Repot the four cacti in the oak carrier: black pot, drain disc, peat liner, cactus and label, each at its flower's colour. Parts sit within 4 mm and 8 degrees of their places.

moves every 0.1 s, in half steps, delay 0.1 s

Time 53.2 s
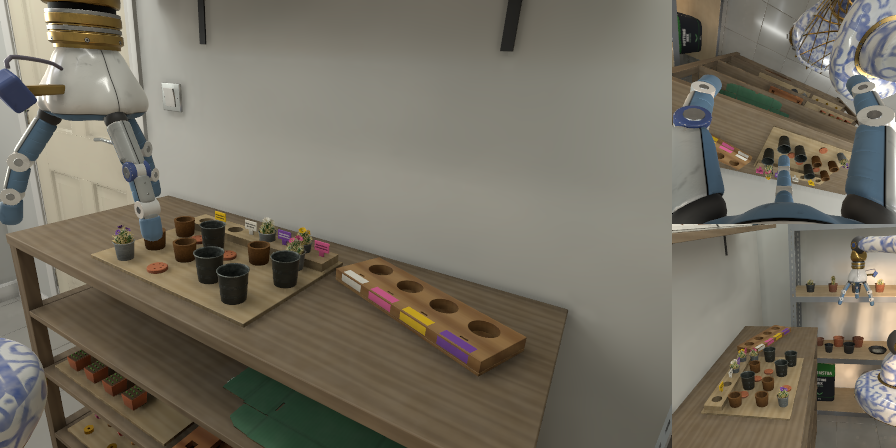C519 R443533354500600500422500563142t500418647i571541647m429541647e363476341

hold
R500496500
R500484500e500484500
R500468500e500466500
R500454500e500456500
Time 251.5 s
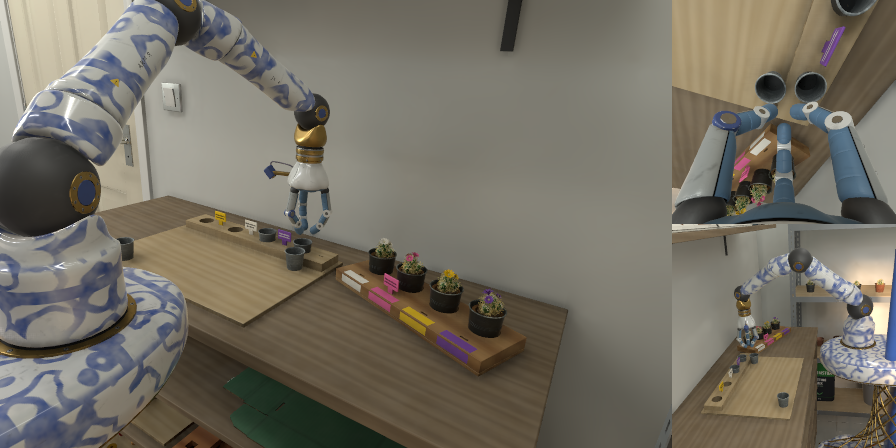C519 R482581481498600499569502572018t500483647i514508646m485509646e431481431

R412500573502490498500
R411500571502490498500
R411500571502490500500e455526522
R414500573502490500500
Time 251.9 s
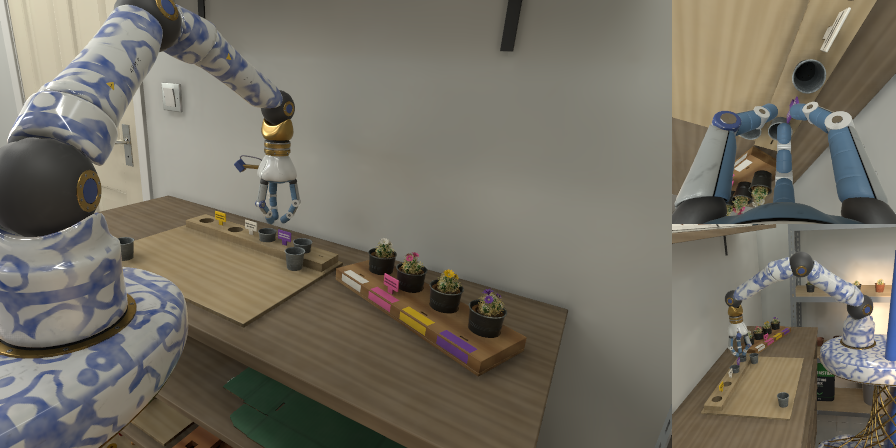C519 R463582496499600499564501577018t500483647i514508646m485509646e422485436

R414500573502490498500
R413502571502492500500
R413502571502492500500
R413504571502492500500
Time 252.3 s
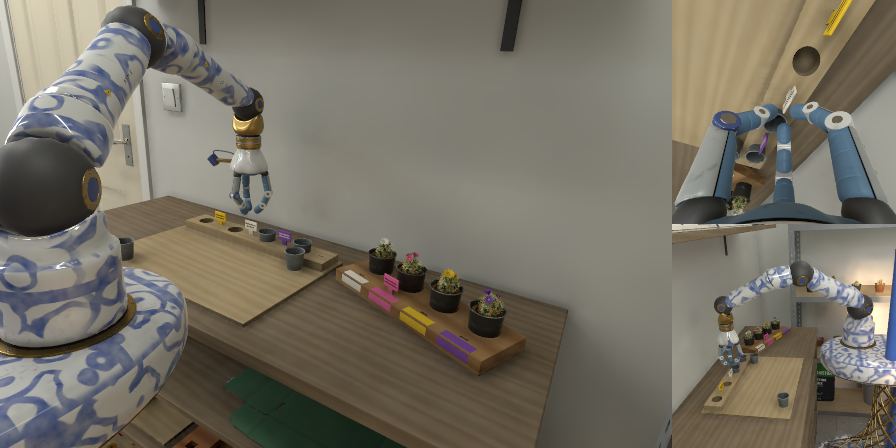C519 R444582511500600499559500581018t500483647i515508646m485509646e415494441

R422506565502494500500
R433506557502496502500
R452508539
R470508526500498502500
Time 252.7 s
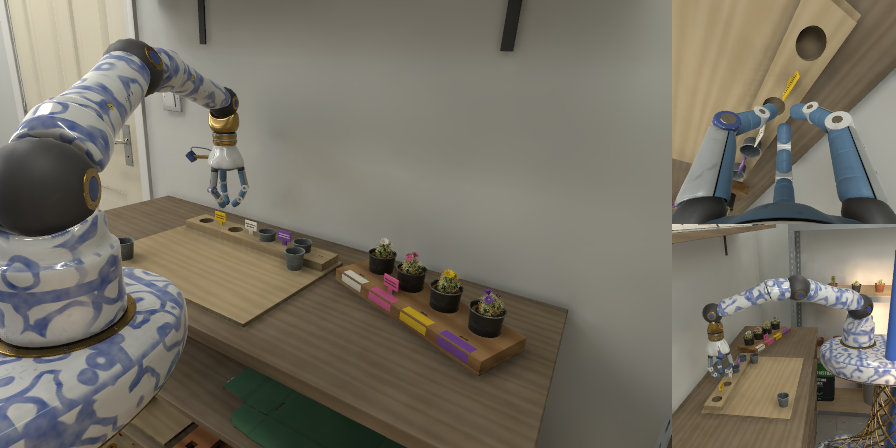C519 R429583524500600500555500583018t500483647i515508646m485509646e413506446

R484506513
hold
R500500500502500500500
hold
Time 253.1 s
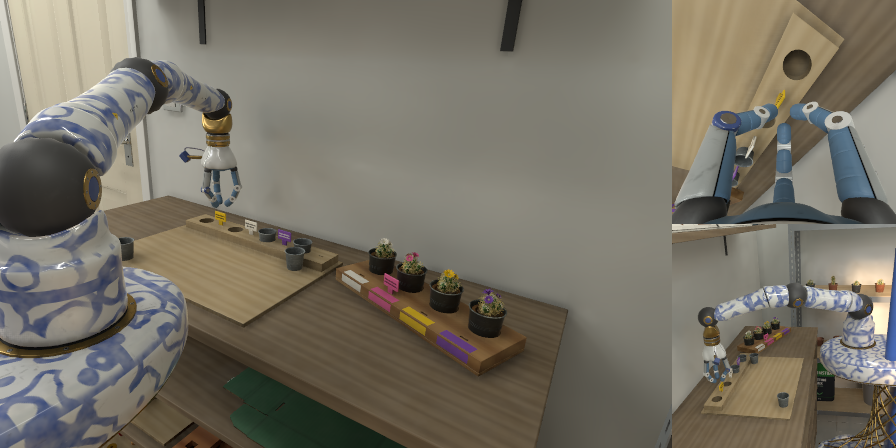C519 R426584527500600500555500584018t500483647i515508646m485509646e413508447

hold
R501510496
R501520492
R501526492
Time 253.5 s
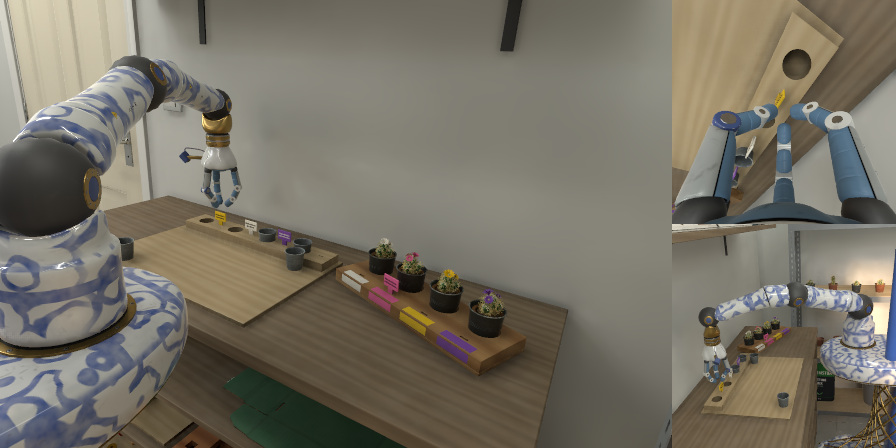C519 R426586526500600500555500584018t500483646i515508646m485509646e412508447

R501526496
R502524498
R500520500
R500512500
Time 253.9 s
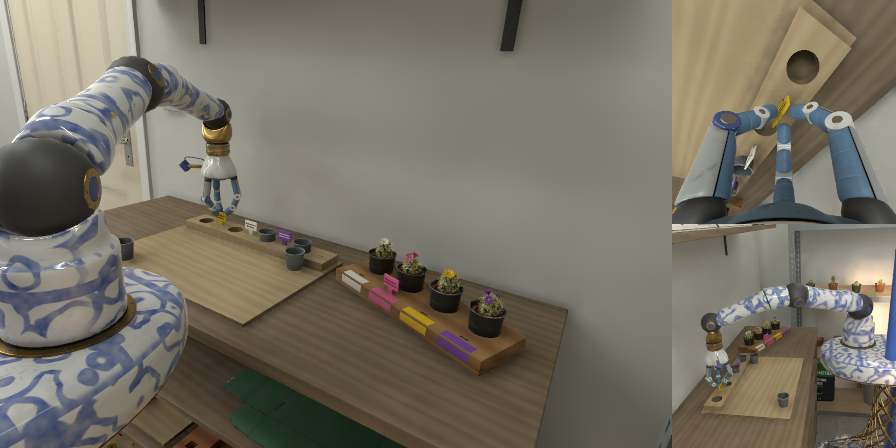C519 R426591525500600500555500584018t500483647i515508646m485509646e412509447

hold
hold
Rt500503500i499499500m502499500
Rt500505500i497498500m504498500
hold
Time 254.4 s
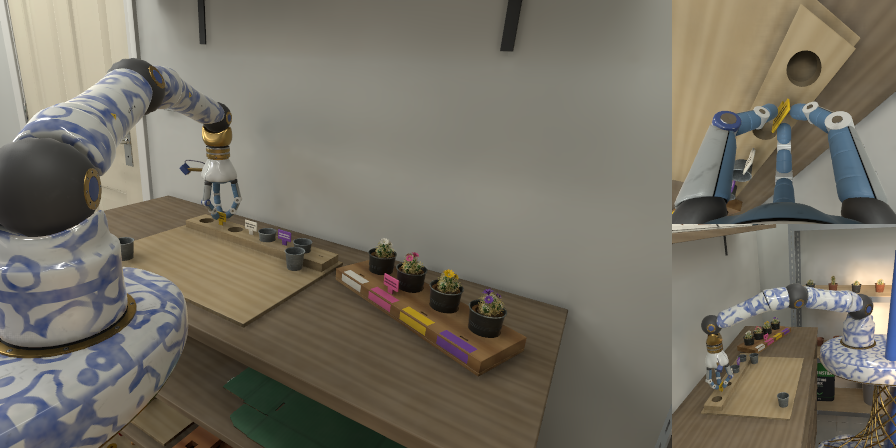C519 R426592525500600500555500584016t500484647i514508646m486508646e412509447

Rt500505500i496498500m504498500
Rt500505500i496498500m504497500
Rt500505500m504497500
Rt500499500i501500500m504497500
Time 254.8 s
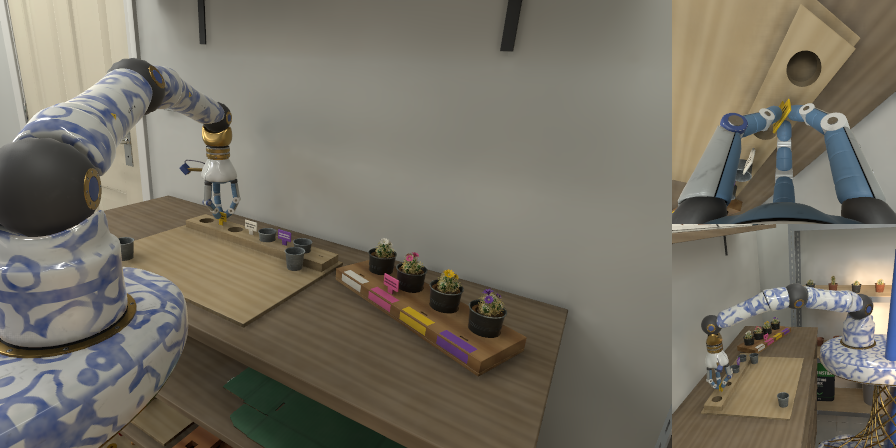C519 R426592525500600500555500584007t500489647i510506647m490506647e412509447

Ri501500500m505497500
Rt500499499m503497499
Rt500508497i493496497m505496496
Rt500514494i487492493m510494493
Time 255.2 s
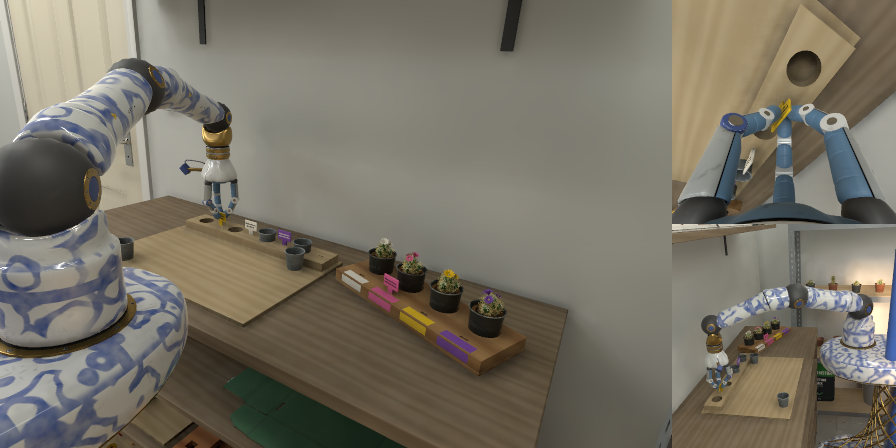C519 R426592525500600500555500584006t500488647i511506647m493504647e412509447

Rt500517492i484490490m513491490
Ri487491491
Rt500514493m513489490
Rt500513493i489490492
Rm512489491
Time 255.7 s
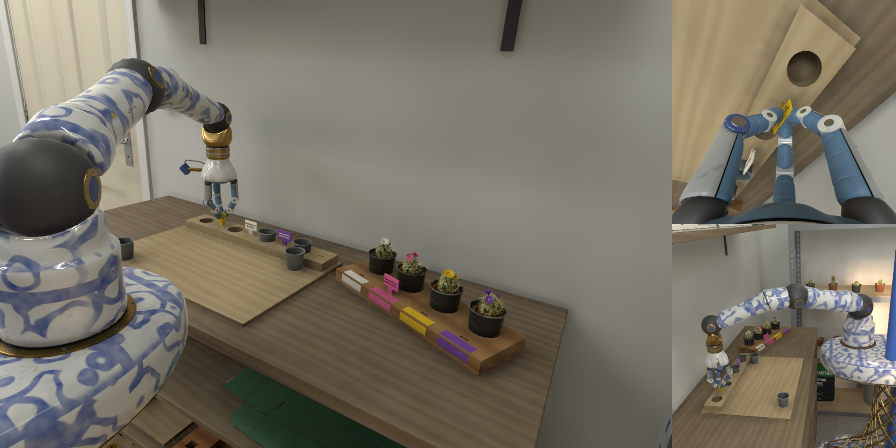C519 R426592525500600500555500584000t500491646i507505645m495505646e412509447

hold
R500496500
R500484500
R502470500
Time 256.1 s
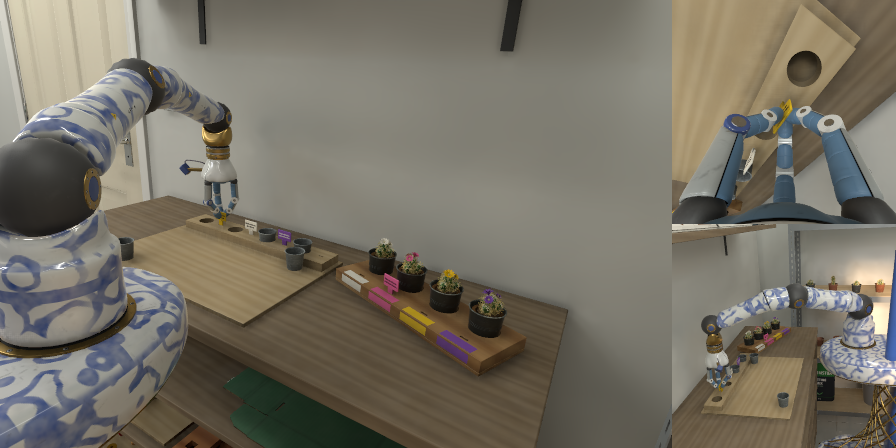C519 R426591525500600500555500584000t500491647i507505645m495505646e412509447

R504456497
R510448490i490489492m511488491
R528446475500502500500e497452482
R547448459500504500500
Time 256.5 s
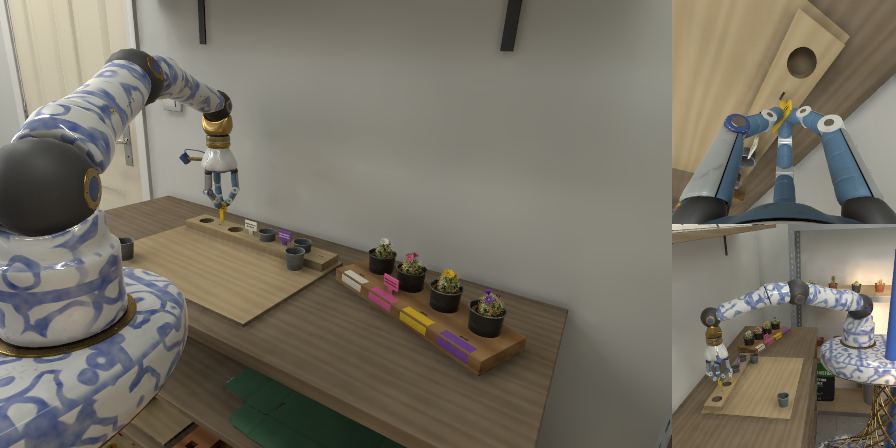C519 R428582524500600501555499584000t500491647i507505645m495505646e412501444

R565458444498504500500
R577468431498506500500
R581478429498506500500
R582484426498506500500
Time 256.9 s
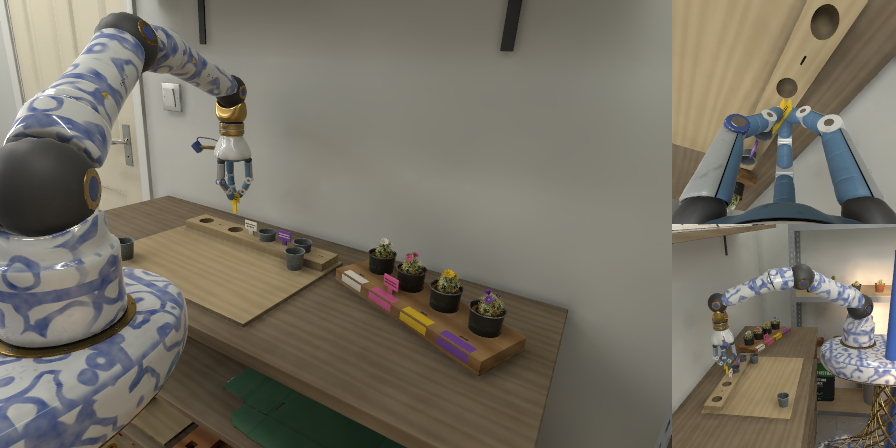C519 R442574512500600501558500581000t500491647i507505645m495504646e415487437

R584490428500508500500
R586494425500508498500m510487491
R582496426498508498500e524472477
R583498428498508500500e525478479
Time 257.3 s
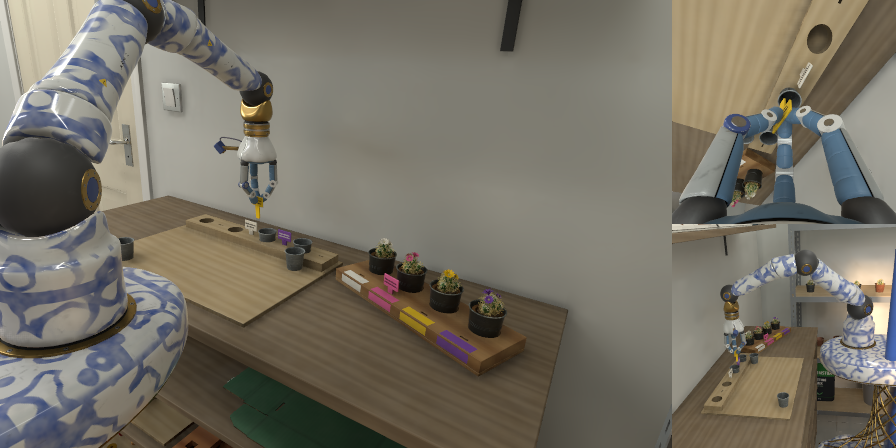C519 R460572496500600501562499578000t500491647i507505645m495504646e421478430

R583500428498510500500t500514492i491489492
R584498426498510500500
R584498428500510500500
R584498428500510500500
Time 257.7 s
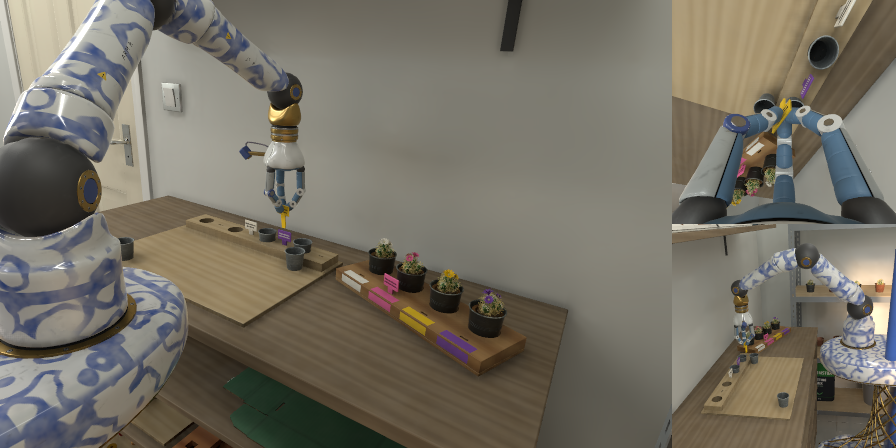C519 R477572481500600500568500574000t500491647i507504645m494504646e428474426

R583500428498510498500i492489493m509488492
R583500428498510498500
R583500428500510500500
R584500428500508500500e543502488
